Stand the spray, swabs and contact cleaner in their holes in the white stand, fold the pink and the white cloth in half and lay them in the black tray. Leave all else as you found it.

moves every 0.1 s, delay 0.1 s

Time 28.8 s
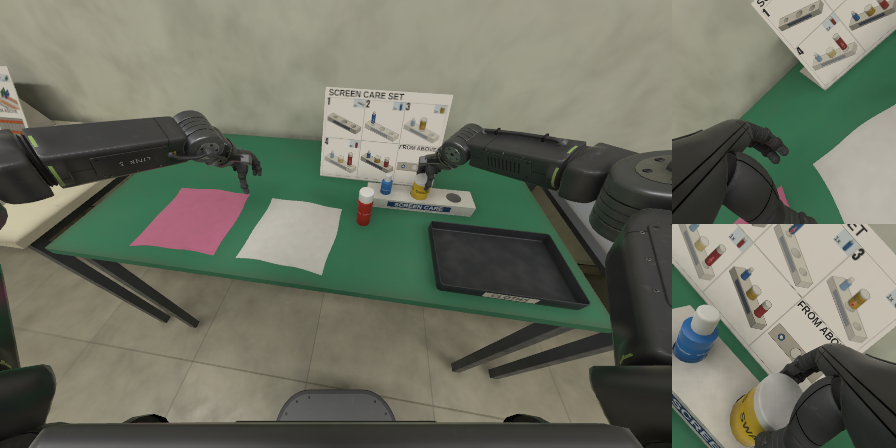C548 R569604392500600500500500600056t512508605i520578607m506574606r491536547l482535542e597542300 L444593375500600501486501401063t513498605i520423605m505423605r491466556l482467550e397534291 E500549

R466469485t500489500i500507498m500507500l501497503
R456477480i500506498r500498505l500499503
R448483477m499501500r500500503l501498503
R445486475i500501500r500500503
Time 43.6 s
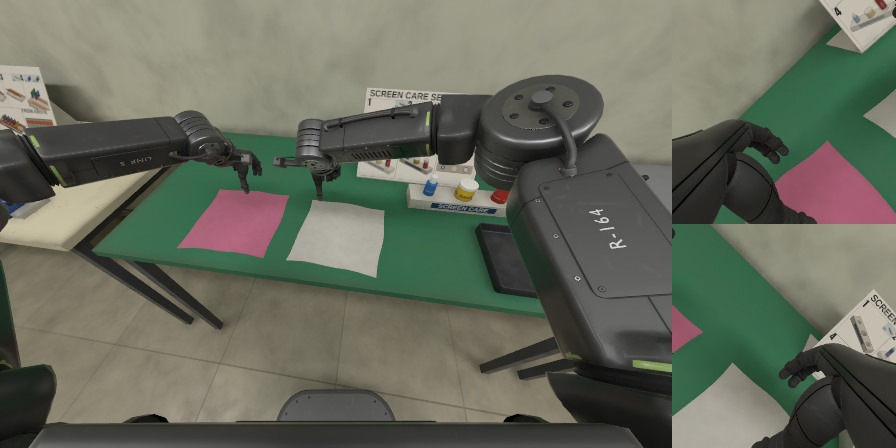C548 R493593369501600501514499599064t512501605i520578605m505578606r492533555l482533550e558528311 L444593376500600501486501401063t513498605i520423605m505423605r491466556l482467550e400534291 E500549

B503563500
B503559500
B503554500
B503547499
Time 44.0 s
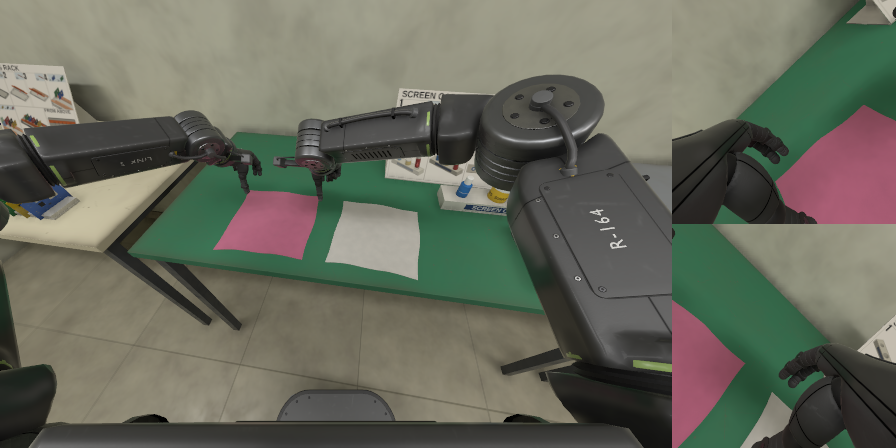C548 R493593369501600501514499599064t512501605i520578605m505578606r492533555l482533550e559528311 L444593375501600501486501401063t513498605i520423605m505423605r491466556l482467550e401534291 E500549

B503539499
B502530500
B501520500
B500509500
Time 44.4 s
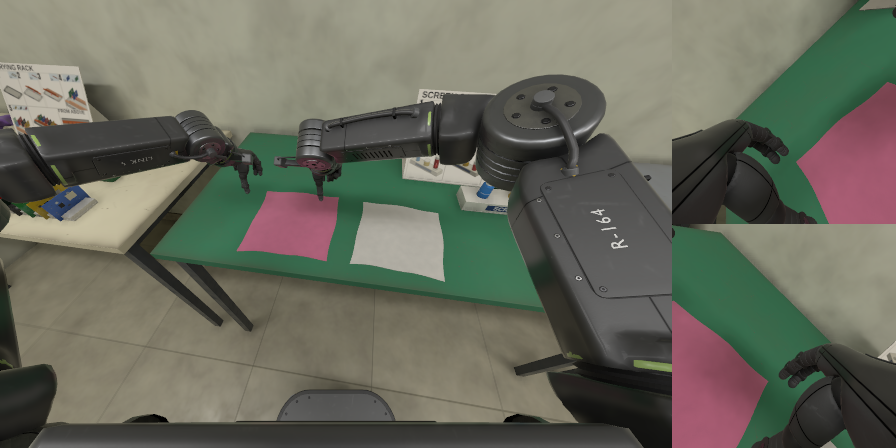C548 R494593369501600500514499599064t512501605i520578605m505578606r492533555l482533550e557528311 L445593375501600501486501401063t513498605i520423605m505423605r491466556l482467550e399534291 E500549

hold
hold
hold
hold
